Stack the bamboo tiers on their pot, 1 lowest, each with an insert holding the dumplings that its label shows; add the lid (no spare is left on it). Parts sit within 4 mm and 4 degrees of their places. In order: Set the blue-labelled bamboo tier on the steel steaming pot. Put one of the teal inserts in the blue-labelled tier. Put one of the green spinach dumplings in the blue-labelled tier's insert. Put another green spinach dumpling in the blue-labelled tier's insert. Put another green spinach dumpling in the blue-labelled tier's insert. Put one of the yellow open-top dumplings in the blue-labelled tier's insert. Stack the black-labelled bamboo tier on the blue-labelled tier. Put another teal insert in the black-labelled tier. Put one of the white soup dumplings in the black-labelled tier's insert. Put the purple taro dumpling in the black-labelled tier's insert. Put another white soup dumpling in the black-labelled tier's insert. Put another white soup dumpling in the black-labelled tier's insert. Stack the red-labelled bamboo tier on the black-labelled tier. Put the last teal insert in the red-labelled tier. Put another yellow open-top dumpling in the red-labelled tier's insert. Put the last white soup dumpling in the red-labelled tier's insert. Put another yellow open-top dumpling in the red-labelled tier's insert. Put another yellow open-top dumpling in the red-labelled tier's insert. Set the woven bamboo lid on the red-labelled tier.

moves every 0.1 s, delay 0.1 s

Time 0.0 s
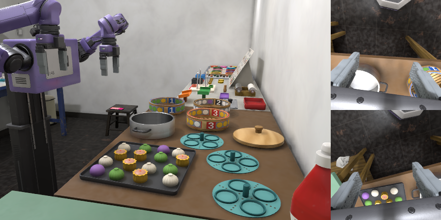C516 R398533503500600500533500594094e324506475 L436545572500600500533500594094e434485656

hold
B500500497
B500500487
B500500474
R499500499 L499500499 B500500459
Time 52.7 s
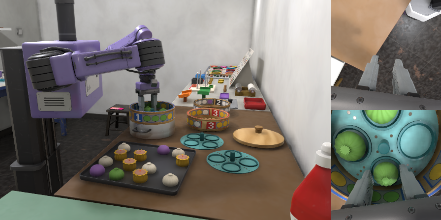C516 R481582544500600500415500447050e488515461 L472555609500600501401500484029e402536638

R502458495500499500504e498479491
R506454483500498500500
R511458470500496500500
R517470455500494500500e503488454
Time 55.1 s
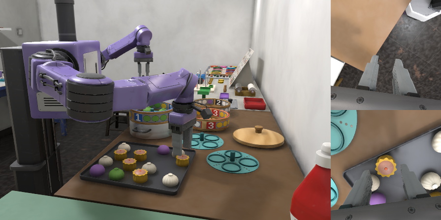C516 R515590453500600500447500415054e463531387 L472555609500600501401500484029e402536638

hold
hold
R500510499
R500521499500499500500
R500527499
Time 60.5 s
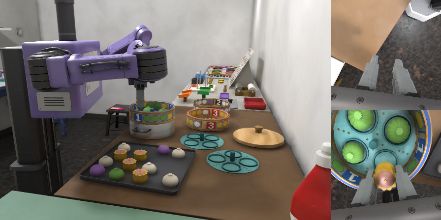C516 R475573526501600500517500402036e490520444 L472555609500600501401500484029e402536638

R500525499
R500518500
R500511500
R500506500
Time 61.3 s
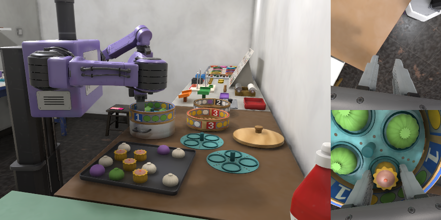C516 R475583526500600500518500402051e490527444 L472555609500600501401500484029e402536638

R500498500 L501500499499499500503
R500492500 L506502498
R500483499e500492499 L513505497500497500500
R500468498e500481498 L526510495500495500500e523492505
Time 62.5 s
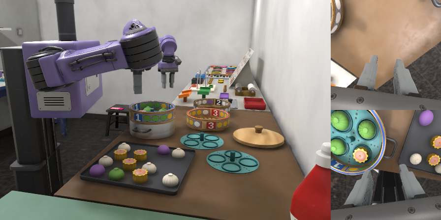C516 R474552505501600501514501401051e486508425 L506568602498600500408499460032e429520639

R498484430499503500500 L561523487500487498500
R498488429499503501500 L561523488500487498500
R498491428499503501500e449510434 L560523488500487499500
R499494428499504501500e443516438 L557522488500488499500
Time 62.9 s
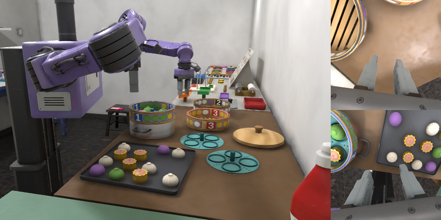C516 R474546481501600501511501401051e474507401 L527576598499600500416499446032e448512632

R499496428e437519444 L551520489500489499500
R499499428499504500500e430520451 L540515491500492498500
R498500428499503500500e425522458 L527510494500494498500
R497502428499503500500 L514505498
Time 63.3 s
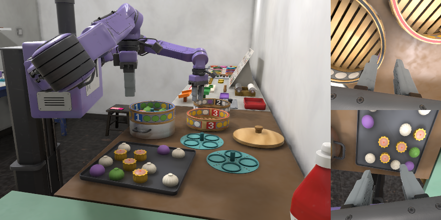C516 R473545457501600501507501400051e452513381 L543582594499600500423499436032e464512621

R497503428499503501500
R498504428499503501500 L502500500
R499506428499504501500
R499507428
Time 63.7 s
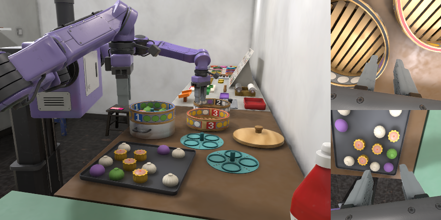C516 R472546433501600501503501400051e426521372 L546583593500600500424500435032e467513619

R499509428499504500500
R499511428499503500500
R499512428499504500500
R499514432
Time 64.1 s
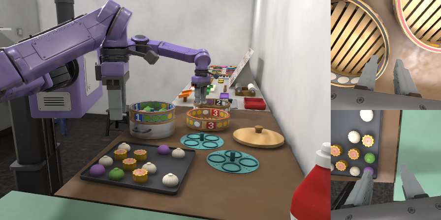C516 R472548409501600501499501400051e406528372 L546583593500600500424500435032e467513619

R499516438499503501500e474509507
R499517452e482506506
R499515467e488504504
R499509483
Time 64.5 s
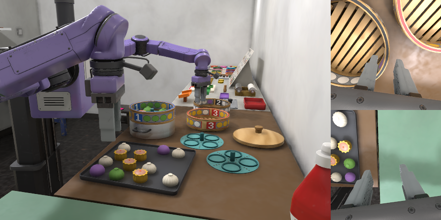C516 R472553389500600501496501400051e396532375 L546583593500600500424500435032e467513619

hold
R500501499499501500500
hold
hold
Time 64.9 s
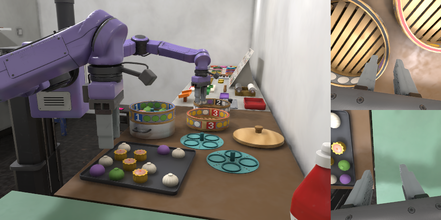C516 R471555386500600500496500400051e395533376 L546583593500600500424500435032e467513619

L501500499500498500500
L502500498499496500500
L505500495499491500500
L507500493500488500500
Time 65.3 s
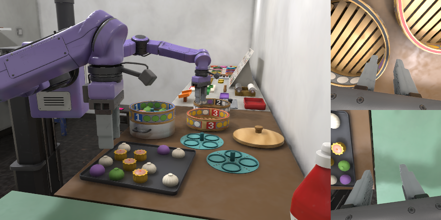C516 R471555386500600500495500400051e395533376 L546583593500600500426500433032e467513618

L508500491500485500500
L509499491500485500500
L507499493500487500500
L505499495500491500500
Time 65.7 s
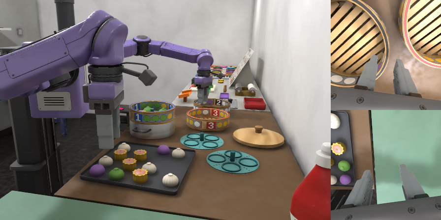C516 R471555386500600500495500400051e395533376 L549583590500600500438500421032e470514616

hold
L501500499500498500500
hold
hold
L500513499
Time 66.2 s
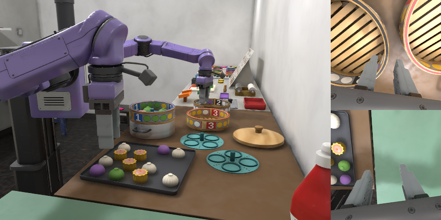C516 R471555386500600500495500400051e395533376 L550583589500600500443500418032e471514614

L500525499
L500534500
R500500500 L501532500
L500525500
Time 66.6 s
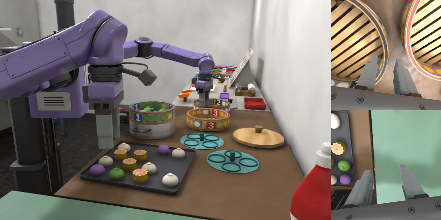C516 R471555386500600500495500400051e395533376 L550590589500600500443500418032e472516614

L499516500
L499507500
hold
hold
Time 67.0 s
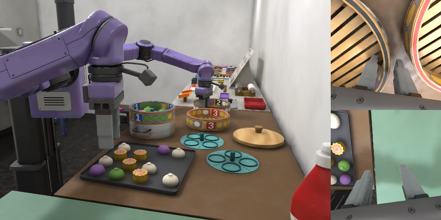C516 R471555386500600500495500400051e395533376 L550596589500600500443500418032e473519613

L500500500500500500468
hold
hold
hold
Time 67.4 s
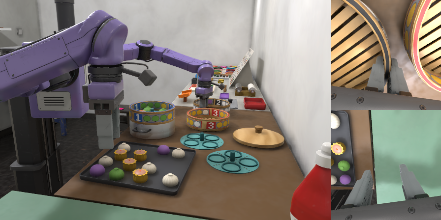C516 R471555386500600500495500400051e395533376 L550597589500600500443500418011e473520613

L500498500
L500492500
L500483500
L500466500
L498452498501501499500
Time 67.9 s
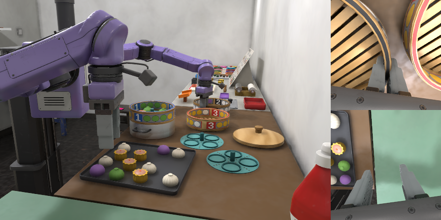C516 R471555386500600500495500400051e395533376 L550595589499600499443499418011e473519614

L490442491501503499500
L480441483501505500500
L468448473500507500500e481479513
L460456466500509500500
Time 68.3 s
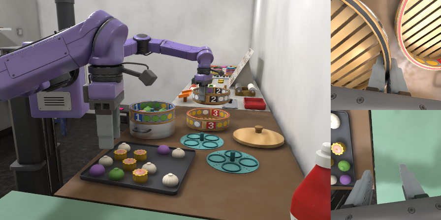C516 R471555386500600500495500400051e395533376 L547577587500600500441500419011e469511616

L454465460500510500500
L451471457500511501500
L448477455500512501500
L447481454500512501500
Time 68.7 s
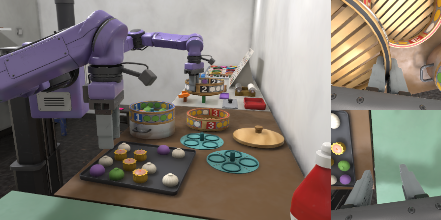C516 R471555386500600500495500400051e395533375 L533564574501600500433500426011e462505620

L446485453500512500500
L446488453500512500500
L446492453500512500500
L446494453500512501500
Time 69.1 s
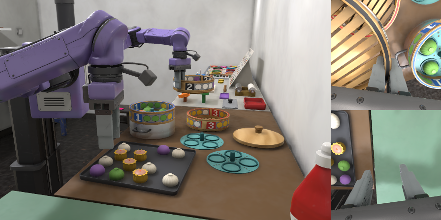C516 R471555386500600500495500400051e395533375 L515558559501600500423500436011e459502622

L445498452500512501500
L446501452500513500500
L448504454500512500500
L452506459500511500500
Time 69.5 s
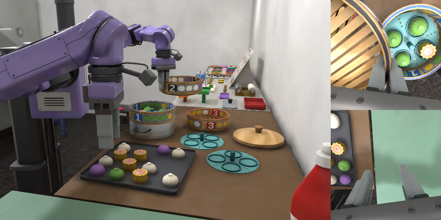C516 R471555386500600500495500400051e395533375 L496557543500600500415500448011e461499619

L462507468500508500500
L473506477500506500500e514501487
L486504487
hold
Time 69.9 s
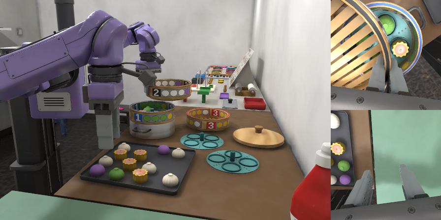C516 R471555386500600500495500400051e395533376 L482559531500600501410501457011e466497613

hold
hold
L499499500
hold
L494501497
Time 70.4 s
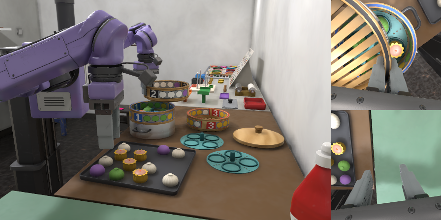C516 R471555386500600500495500400051e395533376 L481560529500600500409500458011e467498612

L488502495
L478504491500501499500
L472505488
L469506486
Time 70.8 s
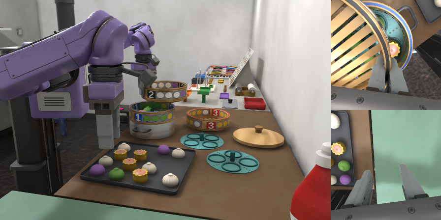C516 R471555386500600500495500400051e395533376 L478560528500600500409500458011e468498611

L470506487500501500500
L476506490
L484508493
L491510497
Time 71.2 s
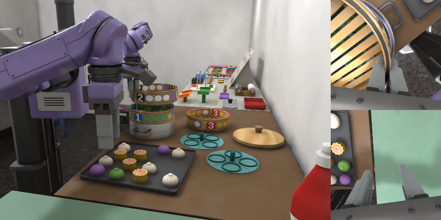C516 R471555386500600500495500400051e395533376 L467563524500600500409500459011e471498607

L496513499
L499513500
L500512500
L500509500
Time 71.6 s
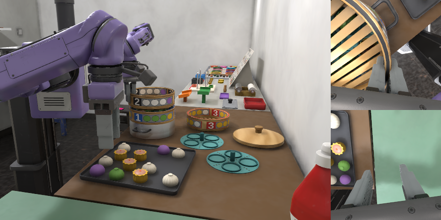C516 R471555386500600500495500400051e395533376 L465567523500600500409500460011e473499605

L500505500
L500503500
L500502500500500500518
hold
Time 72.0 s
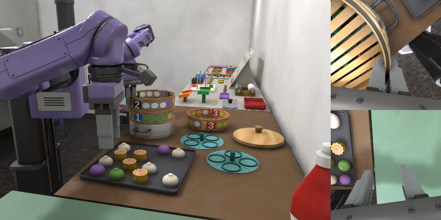C516 R471555386500600500495500400051e395533376 L465569523500600500409500460011e474500605

hold
hold
R501500501500500500497 L500498501
R505502504 L500493501
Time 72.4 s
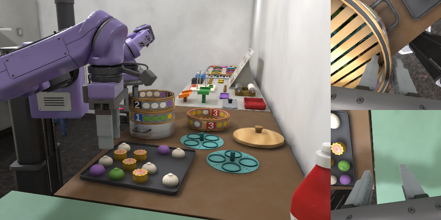C516 R471555386500600500495500400051e395533376 L465570523500600500409500460029e474500605

R511504509500500500497 L500484501
R522508519 L501468501
R532512528500499500497 L501454503
R541516536 L501446514
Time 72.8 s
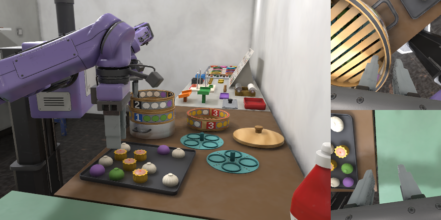C516 R476557390500600500495500400042e398532374 L465563523500600500409500460029e472498606

R546518540500500499497 L501446527
R548519543 L501453544
R549518545500500499497 L501462556
R549518545 L501473565
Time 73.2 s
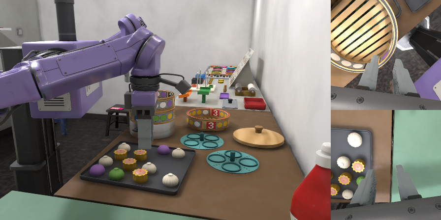C516 R492563403500600500496500400036e414528372 L466545532500600500409500460029e462493614

R549518544500500499497 L501481568
R549519543500500499500 L502489570
R549520543500500499497 L501494570
R550519543e560489523 L502500571
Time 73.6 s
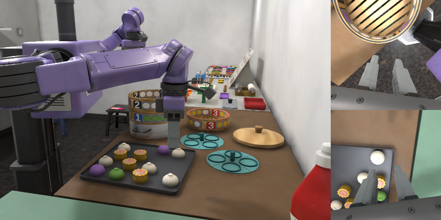C516 R508570418499600500496500400030e435521373 L467539555500600499409500460029e442501631

R549519544e558494527 L501505571
R550519544e556499531 L502511571
R549520544 L501515569
R550520544 L501520567e451543500
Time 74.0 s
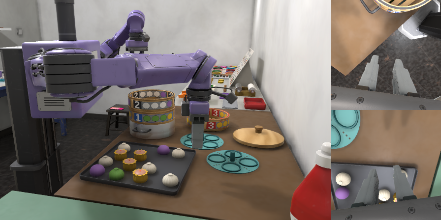C516 R525576432499600499496499400030e455518382 L468540580500600499408500460029e423519640

R549519543 L501525565501500500500e447532495
R549519543 L501529561e446517492
R549518543 L501530555e454509490
R547518541 L500526542e467504491
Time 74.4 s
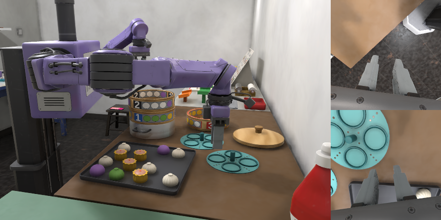C516 R542583447499600499496499400030e472519397 L468548601500600498408500460029e406532639

R543517538 L500520529
R533514529500499499500 L500513515
R523509520 L500506506
R512504510
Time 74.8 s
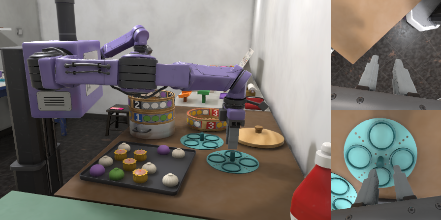C516 R556588459499600499497499400030e484522415 L468555611500600499408500460029e396534636

hold
hold
hold
hold
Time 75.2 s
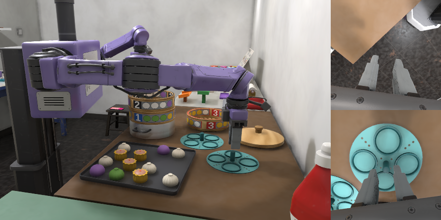C516 R558589461500600499497499400030e486523419 L468555611500600500408500460029e396534636

R499507500
R498513500
R497517499
R499517499501500500500
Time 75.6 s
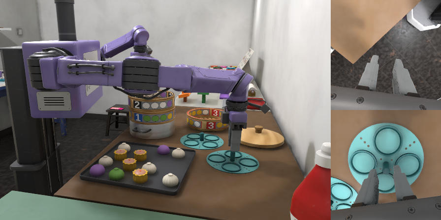C516 R558591461500600499497499400030e486524419 L468555611500600500408500460029e396534636

R500518500
R500519500
R500516501
R500511500
